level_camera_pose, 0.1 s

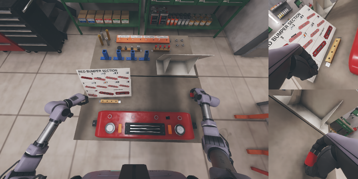R 560 844 274, 1 100 3, 12 -3 99, 40, tips 15 19 124, 23 74 126, 5 74 125, -11 40 61, -27 38 56. L -390 732 174, 1 100 2, -58 3 -82, 0, tips 15 -42 124, 21 -52 125, 5 -52 125, -12 -41 60, -27 -39 55. Base. Head 0 69. Camera 875, 0 93 36, 100 0 0
R640711318501600503512497599040t500500500i500500500m500500500r500500500l500500500 L402683293501600502442503418000t500500500i500500500m500500500r500500500l500500500 B500500500 E500500

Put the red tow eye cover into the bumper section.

R640704318501600503512497599025t501506499i500496500m500497499r500500499l500500499 Lt500497499i500503499
